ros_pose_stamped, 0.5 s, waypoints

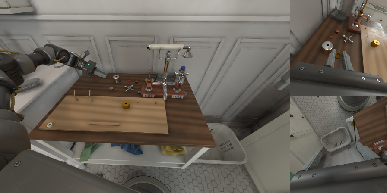R 472 -360 271, 0 0 -100, 0 100 0, 110. L 622 445 88, 27 -80 -53, -95 -32 0, 20. Base. Head 16 44. Camera 129 23 459, 69 20 -70, 28 -96 0
right_pose: {position: {x: 0.4723, y: -0.3597, z: 0.2711}, orientation: {x: 0.000, y: 1.000, z: 0.001, w: 0.002}}
right_gripper: {position: 0.1100}
left_pose: {position: {x: 0.6221, y: 0.4449, z: 0.0880}, orientation: {x: 0.711, y: -0.510, z: 0.394, w: 0.283}}
left_gripper: {position: 0.0203}
base: {forward: 0.0000, left: 0.0000, turn_left: 0.000}
head: {pan: 0.279, tilt: 0.771}

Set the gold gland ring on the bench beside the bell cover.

right_pose: {position: {x: 0.4721, y: -0.3600, z: 0.2710}, orientation: {x: 0.000, y: 1.000, z: 0.001, w: 0.002}}
left_pose: {position: {x: 0.6218, y: 0.4548, z: 0.0229}, orientation: {x: 0.708, y: -0.514, z: 0.391, w: 0.285}}
left_gripper: {position: 0.0086}
